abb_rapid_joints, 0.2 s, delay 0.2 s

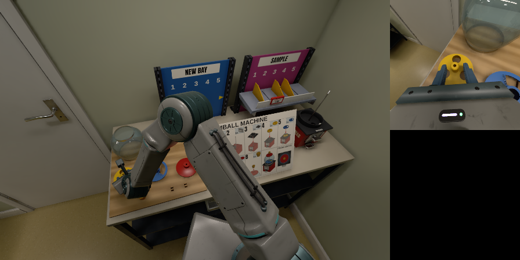R joints -50 54 30 116 31 -43 142, 255 571 53, 36 66 -67, 88 -48 0, 40. Torso joints 597. Base. Head 15 49. Camera -1 171 766, 64 18 -75, 27 -96 0
MoveAbsJ [-50.2,54.0,29.8,115.8,31.5,-42.8,142.3], vmax, fine, tool0;
g_MoveTo 40.1;
Set_torso [597.1];
Set_base [0.0,0.0,0.0];
Set_head [15.5,48.7];

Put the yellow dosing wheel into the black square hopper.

MoveAbsJ [-50.3,55.7,29.5,113.9,30.8,-42.6,142.0], vmax, fine, tool0;
Set_head [15.4,48.7];
